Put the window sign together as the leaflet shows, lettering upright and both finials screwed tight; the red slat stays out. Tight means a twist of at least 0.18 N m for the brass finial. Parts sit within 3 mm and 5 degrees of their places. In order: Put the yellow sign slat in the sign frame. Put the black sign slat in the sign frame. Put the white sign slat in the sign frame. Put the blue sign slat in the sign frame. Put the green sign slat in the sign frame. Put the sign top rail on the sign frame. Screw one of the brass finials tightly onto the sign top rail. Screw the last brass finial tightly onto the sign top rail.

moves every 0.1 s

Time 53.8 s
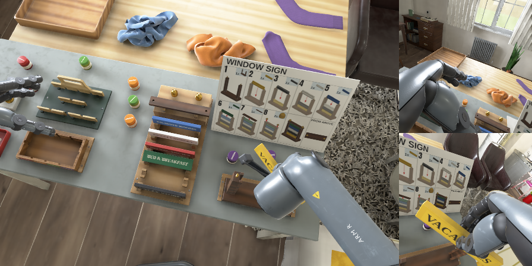C570 R552684293493600505581503558007t517536624i525559625m506559624r486542557e577605202 L424632315568567530542498409096t517513622i529394623m506393625r482393621e342648231

R498500497501481496500
R499500498501482496500
R499500498501482496500e500501484
R499501498501482496500
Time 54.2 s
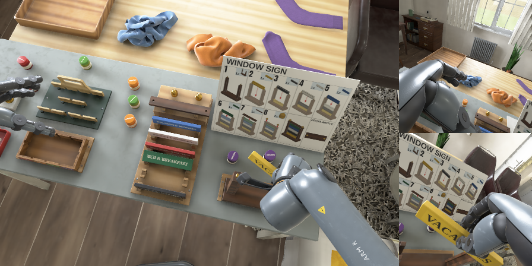C570 R552684292498600505562497578007t517536624i525559625m506559624r486542557e576604196 L424632315568567530542498409096t517513622i529394623m506393625r482393621e342648231

R498500498502482496500
R499501497501482496500
R499500497501483496500
R499500498501485497500
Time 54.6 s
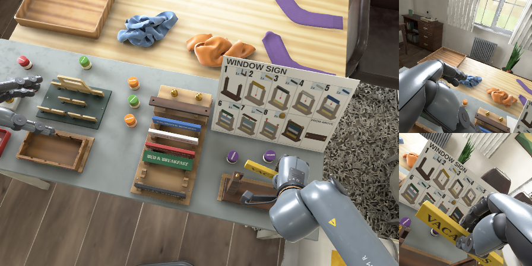C570 R552685292503600507539492592007t517536624i525559625m506559624r486542557e576604190 L424632315568567530542498409096t517513622i529394623m506393625r482393621e342648231

R499502499501487497500
R500506499501492498500
R499509498501496500500
Rt500515495m500492496
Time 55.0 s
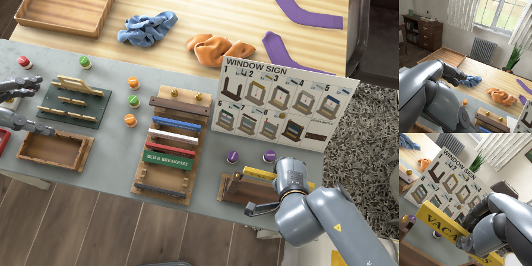C570 R551686291506599509523490597007t517536624i525559625m506559624r486542557e575603189 L424632315568567530542498409096t517513622i529394623m506393625r482393621e342648231

R499502499
hold
hold
hold
L500501500
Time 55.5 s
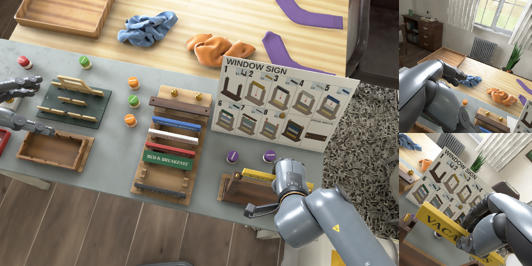C570 R551688291505599510523490597007t517536624i525559625m506559624r486542557e575603189 L424632315568567530542498409096t517513622i529394623m506393625r482393621e342648231

R501499500e500506497 L500504500e500505500
Re500510495 L500508500e500509500
R500499500e499512494 L500511500e500512500
Re498513494 L500513500e500513500
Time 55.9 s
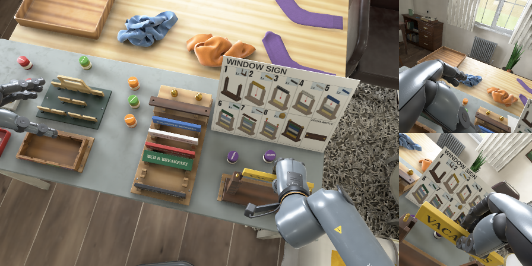C570 R551687291505599509523490597007t517536624i525559625m506559624r486542557e575606187 L424635315568567530542498409096t517513622i529394623m506393625r482393621e342651231

Re498516493 L500516500e500516500
Re498517493 L500517500e500518500
R500499500e498517493 L500519499e499519499
Re498518493 L500520499e499519499
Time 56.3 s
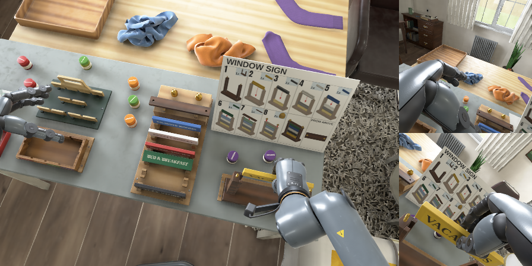C570 R551687291505599509523490597007t517536624i525559625m506559624r486542557e574613184 L424642315568567530542498409096t517513622i529394623m506393625r482393621e342659231

Re498519494 L500521500e499520499
Re498519494 L500521500e500520499
Re498519495 L500520500e499519499
Re499520495 L500519500e500519500
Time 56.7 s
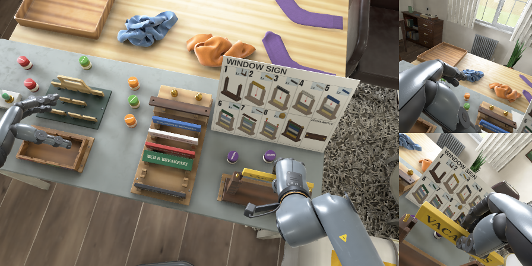C570 R551687291505599509523490597007t517536624i525559625m506559624r486542557e574621181 L424651315568567530542498409096t517513622i529394623m506393625r482393621e342667231

Re499519496 L499518500e500518500
R501500500e499518497 L500515500e500517501
Re499518498 L500513500e500516502
R500500500e499516499 L500510500e501513502
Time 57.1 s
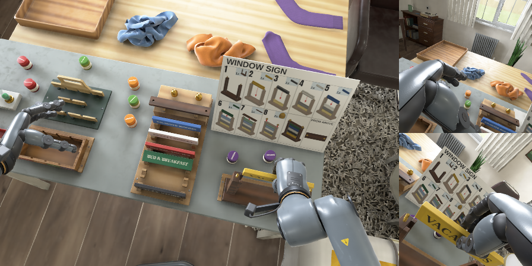C570 R551687291505599509523490597007t517536624i525559625m506559624r486542557e573629180 L424659315568567530542498409096t517513622i529394623m506393625r482393621e342675231

Re500510500 L500506500e500508501
L500503499e500504500
hold
hold
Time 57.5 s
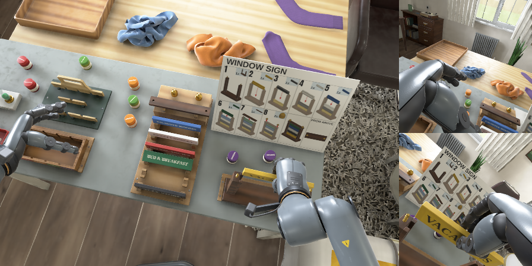C570 R551687291505599509523490597007t517536624i525559625m506559624r486542557e573632179 L424661315568567530542498409096t517513622i529394623m506393625r482393621e342677231

hold
hold
R499510499498499499500
R499518498496498498500
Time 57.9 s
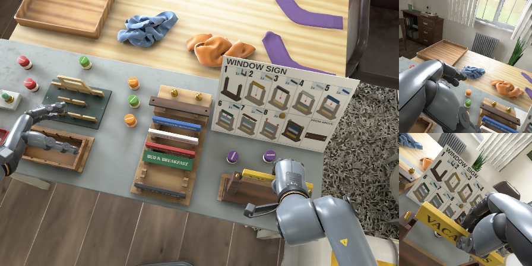C570 R551690290506600508522491597007t517536624i525559625m506559624r486542557e573632180 L424661315568567530542498409096t517513622i529394623m506393625r482393621e342677231

R499517499
R499511500
R500508499
R500506499
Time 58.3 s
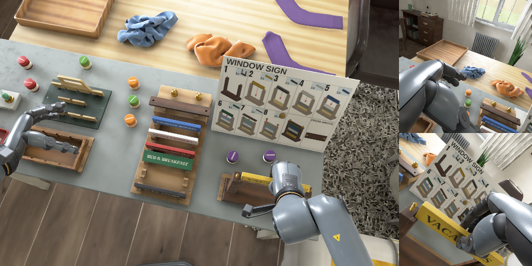C570 R551695290506600506521493598007t517536624i525559625m506559624r486542557e574632182 L424661315568567530542498409096t517513622i529394623m506393625r482393621e342677231

R498504500
R497502501
R498503501501500501500
R501504500501500502500
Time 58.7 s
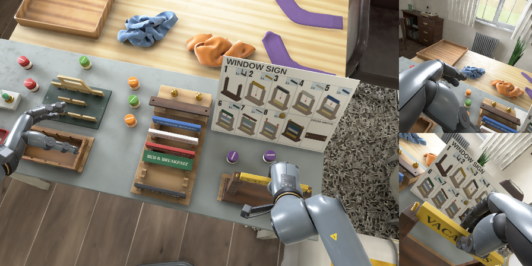C570 R550696291506600507521492597007t516536624i525559624m506559624r486542557e574632182 L424661315568567530542498409096t517513622i529394623m506393625r482393621e342677231

R501506499500500503500t502516494
R502507499500500502500
R501506499
R501502499501500501500
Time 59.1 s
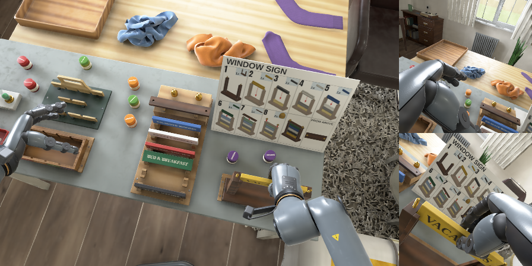C570 R551699290503600507521493597007t517536624i525559625m506559624r486542557e574632182 L424661315568567530542498409096t517513622i529394623m506393625r482393621e342677231

R500500500
R500500500500500500500
hold
R500500500
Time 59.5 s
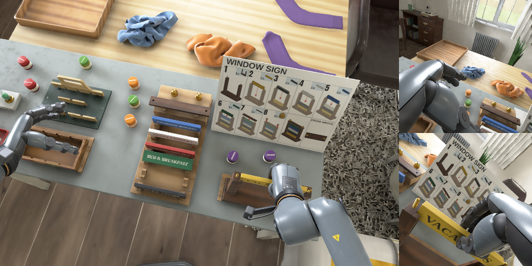C570 R551699290502600507521492597007t517536623i525559625m506559624r486542557e574631182 L424661315568567530542498409096t517513622i529394623m506393625r482393621e342677231

R500504500
R500511499
R500523499
R499533500
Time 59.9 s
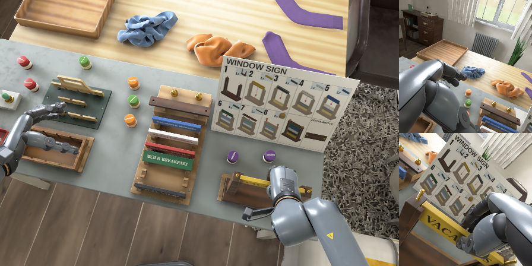C570 R551706290503600507521492597007t517536623i525559625m506559624r486542557e574631183 L424661314568567530542498409096t517513622i529394623m506393625r482393621e342677231

R499541500
R500545500
R500547500
R500547499
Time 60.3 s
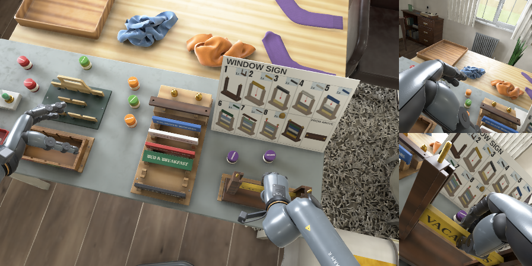C570 R551726290502600507521493597007t517536623i525559625m506559624r486542557e576632193 L424661315568567530542498409096t517513622i529394623m506393625r482393621e342677231

R500545499
R500542499
R499533500
R500524500500500500500
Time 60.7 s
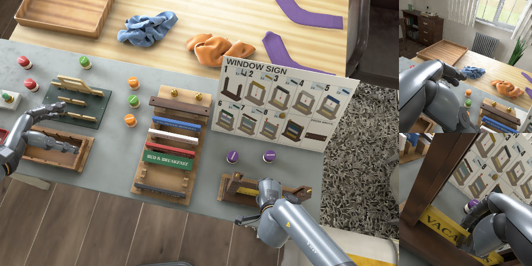C570 R551742290502600507521493597007t517536623i525559625m506559624r486542557e577636205 L424661315568567530542498409096t517513622i529394623m506393625r482393621e342677231

R500515499
R500508499
R500503500
hold
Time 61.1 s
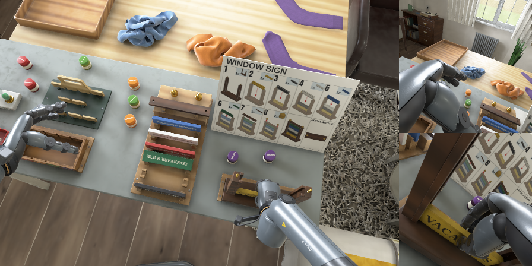C570 R551745290502600507521492597007t517536623i525559625m506559624r486542557e578638208 L424661315568567530542498409096t517513622i529394623m506393625r482393621e342677231

hold
R500501500t501508498i500496499m500496499
Rt499500500i500499500m500499500
Rt500499500i500501500m500501500
Rt500499500i500502500m500502500
R500500499t500498500i500503500m500502500
R500498499t500498500i500503500m500503500
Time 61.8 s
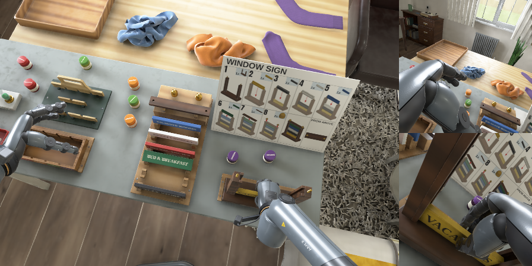C570 R551746290502600507521493597011t516533624i525561625m506561624r486542557e578638208 L424661315568567530542498409096t517513622i529394623m506393625r482393621e342677231

R500492500t500493500i501506500m500507500r500499504
R500485500r500499505
R500473500m500503500r500499505
R500462501r500499505e499492471
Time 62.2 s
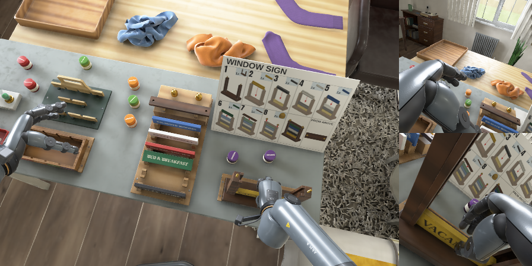C570 R551739290502600507521492597024t516527624i525567625m506567624r487541561e577636203 L424661315568567530542498409096t517513622i529394623m506393625r482393621e342677231

R500453500r500499505
R500448500
R500447500
R500446501r500500501
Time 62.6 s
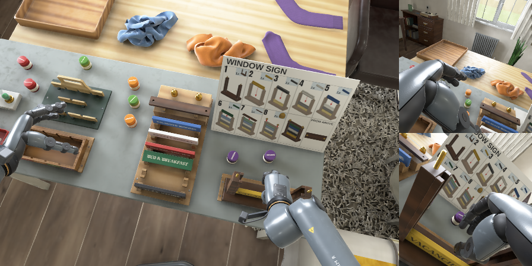C570 R551718290503600507521492597024t516526624i525567625m506567624r487540566e575632189 L424661315568567530542498409096t517513622i529394623m506393625r482393621e342677231

R500446501
R498447501e496501481
R490451503500500500500e499503492
R478458507e502502506
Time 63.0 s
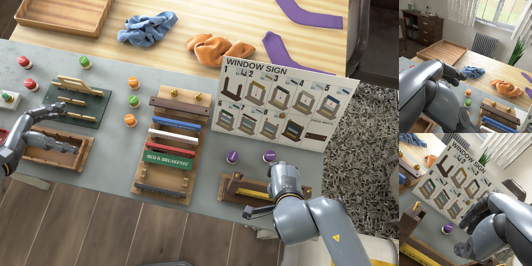C570 R549695291502600508521492597024t516526624i525567625m506567624r487540566e574632181 L424661314568567530542498409096t517513622i529394623m506393625r482393621e342677231

R464474511e505500523
R453489515501501500500e507500537
R449497516
R448501515501501500500
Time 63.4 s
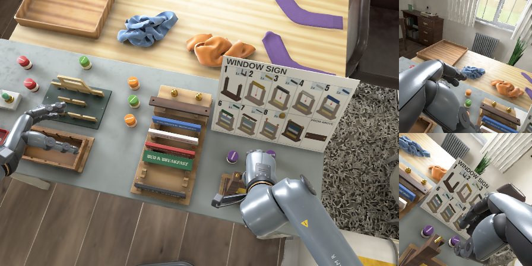C570 R531688296503600508522491597024t516526624i525567625m506567624r487540566e576632196 L424661315568567530542498409096t517513622i529394623m506393625r482393621e342677232

R448506512
R449511509501501500500
R450517505
R452524502502500500500
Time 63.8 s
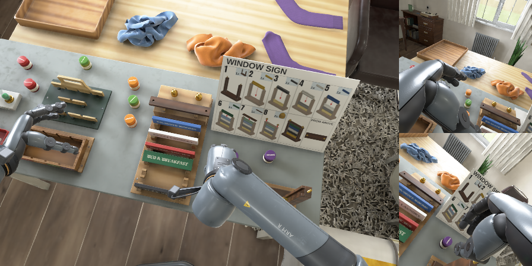C570 R509692300503600509523491597024t516526624i525567625m506567624r487540566e574634219 L424661315568567530542498409096t517513622i529394623m506393625r482393621e342677231

R455530498502500500500e482507550
R458533494
R460534493501501499500
R461536493
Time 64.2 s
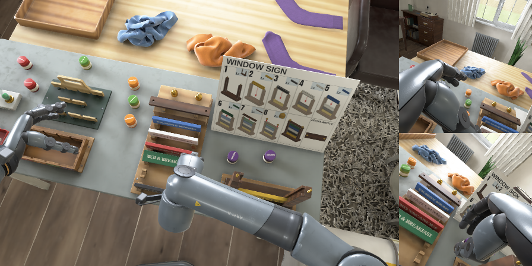C570 R491706299504599511524489596024t516526624i525567625m506567624r487540566e565638241 L424661315568567530542498409096t517513622i529394623m506393625r482393621e342677231

R460536493501500500500
R461537493501500500500
R464539493502501500500
R469541494
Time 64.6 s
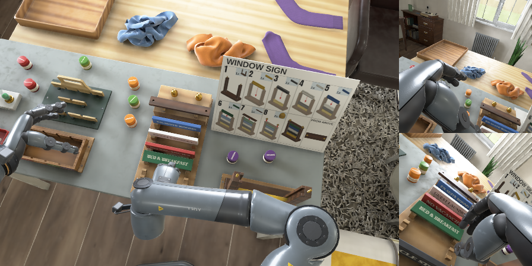C570 R474722296504599512525487596024t516526624i525567625m506567624r487540566e551649258 L424661315568567530542498409096t517513622i529394623m506393625r482393621e342677231

R478542495
R488540497
R495530498
R499519499
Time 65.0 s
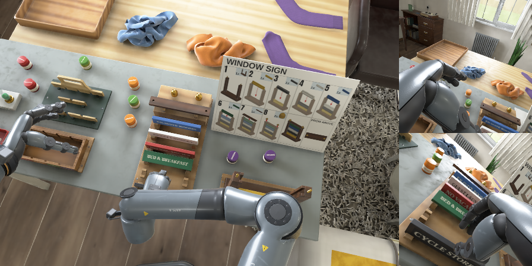C570 R468739295504599513525487596024t516526624i525567625m506567624r487540566e542659264 L424661315568567530542498409096t517513622i529394623m506393625r482393621e342677231

R501509500
hold
hold
hold
R500503499
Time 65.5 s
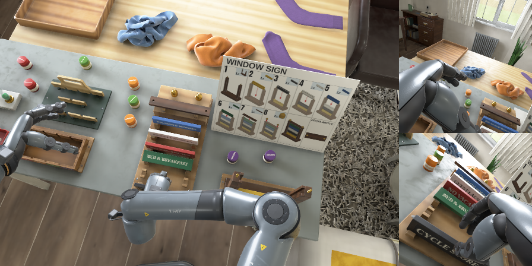C570 R468741295504599513525487596024t516526624i525567625m506566624r487540566e542661264 L424661315568567530542498409096t517513622i529394623m506393625r482393621e342677231

R500508499500500501500
R500514499
R501518499
R501516500
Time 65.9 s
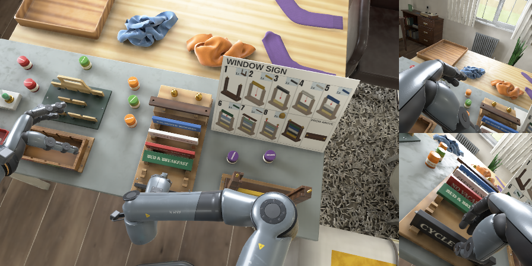C570 R468746295503599513525487596024t516526624i525567625m506566624r487540566e541664264 L424661315568567530542498409096t517513622i529394623m506393625r482393621e342677231

R500511500
hold
R500502499
hold
hold
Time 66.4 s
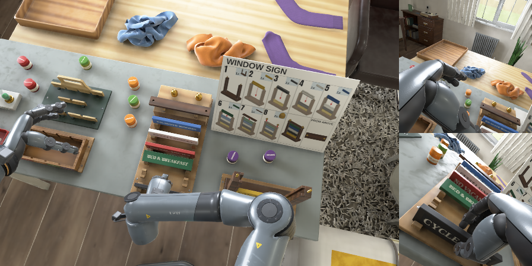C570 R468749295503599513525487596024t516526624i525567625m506566624r487540566e540665264 L424661315568567530542498409096t517513622i529394623m506393625r482393621e342677231

Rt500504500i500497500m500498501
Rt500506500i499495500m500496501
Ri499495500m500495500
Rt500506500i499494500m500494500
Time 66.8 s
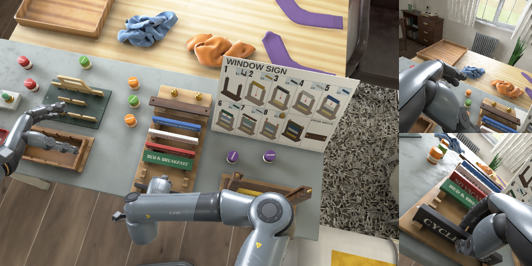C570 R468749295503599513525487596014t516532624i525563625m506562625r487540566e540665264 L424661315568567530542498409096t517513622i529394623m506393625r482393621e342677231

Rt500505500i499494500m500494500
Rt500505500i499494500m500495500
Rt500501500i499494500m500500499
Rt501507498i500497499m500497498
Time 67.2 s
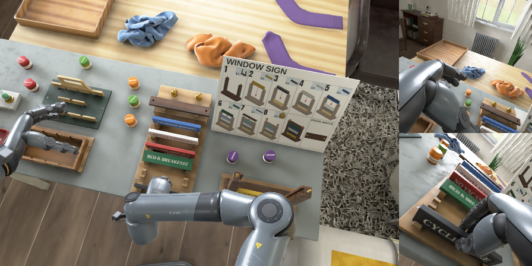C570 R468749295503599513525487596009t516533625i524558626m506559625r487540566e540665264 L424661315568567530542498409096t517513622i529394623m506393625r482393621e342677231

Rt502513495i500495497m500494497r500500497
Rt502519493i499493496m500492496
R500499500t502517494m500492497r500500497
R500493500i499492497r500500497
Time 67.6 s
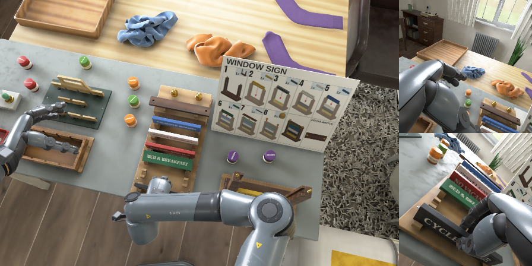C570 R468749295503599513525487596007t516535623i525558624m506559624r487540563e540665264 L424661315568567530542498409096t517513622i529394623m506393625r482393621e342677231

R500486500r500500497
R502473501
R505461503r500500497
R510454504
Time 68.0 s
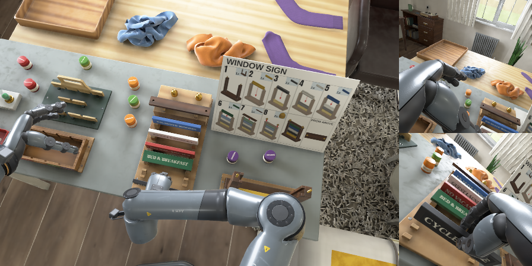C570 R469736295503599513525487596007t516535623i525558624m506559625r487540560e543659263 L424661315568567530542498409096t517513622i529394623m506393625r482393621e342677231

R516452506
R521452508499499500500r500501498
R524452509
R525453510
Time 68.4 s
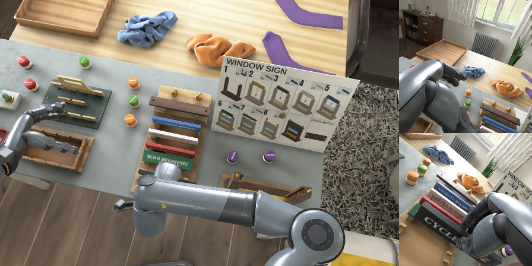C570 R479715299503599512524487596007t516535623i525558624m506559625r487541558e554646255 L424661315568567530542498409096t517513622i529394623m506393625r482393621e342677231

R526454510499500500500r500501499
R526454510
R526454509499499500500
R530457507
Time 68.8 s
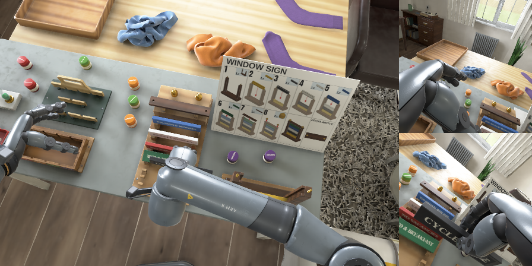C570 R490696302502599511523488597007t516535623i525558624m506559625r487542557e564637241 L424661315568567530542498409096t517513622i529394623m506393625r482393621e342677231

R535461505499500500500
R542468501498500500500
R547477496
R550487491499499500500
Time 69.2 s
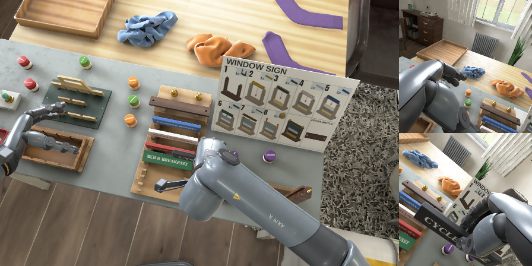C570 R508684302502600510523490597007t516535623i525558624m506559625r487542557e572632223 L424661315568567530542498409096t517513622i529394623m506393625r482393621e342677231

R551494487
R552498486499499500500
R552499486e502500445
R552500486499500500500e499502448
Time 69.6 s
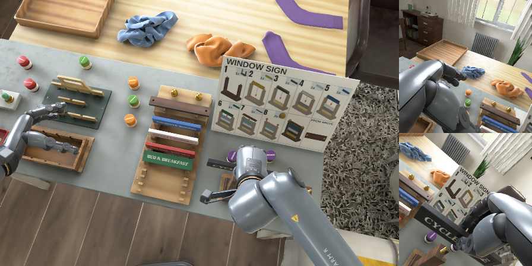C570 R531683296502600509522491597007t516535623i525558624m506559625r487542557e576631198 L424661315568567530542498409096t517513622i529394623m506393625r482393621e342677231

R551500486499500500500e496503454
R547502487
R541504489499500500500
R526507493
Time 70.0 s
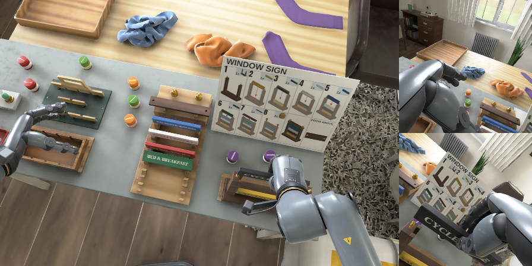C570 R550684291502600508521492597007t516535623i525558624m506559625r487542557e574632181 L424661314568567530542498409096t517513622i529394623m506393625r482393621e342677231

R512509497499500500500
R503507499 L499500501
R500503500
hold
